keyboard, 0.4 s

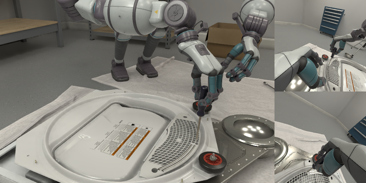R 197 326 681, -1 100 2, 46 2 -89, 14, tips 21 40 153, 34 76 154, 8 73 154. L 332 316 874, -69 70 -17, -24 0 97, 46, tips 21 -25 153, 34 -91 155, 9 -92 154. Camera 600, 0 41 91, 100 0 0

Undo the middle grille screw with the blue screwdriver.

R> d1 s4 e44 x13 index 0 -1 0 middle 1 1 1
